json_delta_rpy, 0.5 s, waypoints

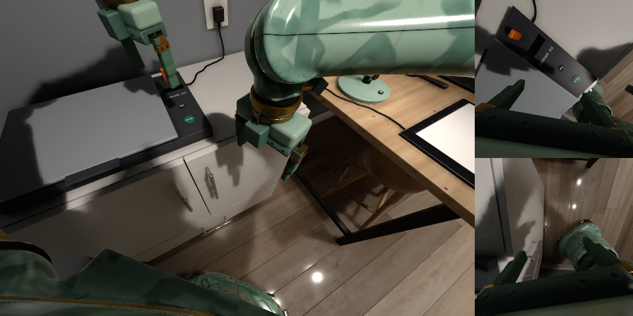R 439 29 860, -1 -1 -100, -46 -89 1, 110. L 529 303 944, 0 0 -100, -34 -94 0, 110. Camera 235 21 1150, 53 16 -83, 30 -95 0

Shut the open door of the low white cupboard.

{"done": true}
